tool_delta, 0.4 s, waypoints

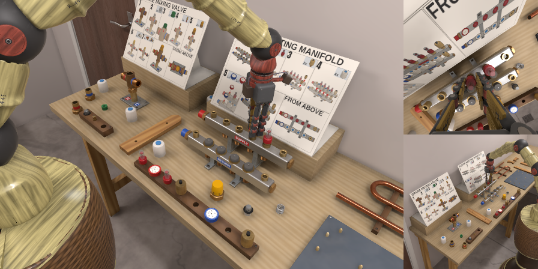R 165 608 747, 0 100 0, 27 0 -96, 26. Base. Camera 760, 0 65 76, 100 0 0

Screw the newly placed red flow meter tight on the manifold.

R500500500501501588474 B500500500
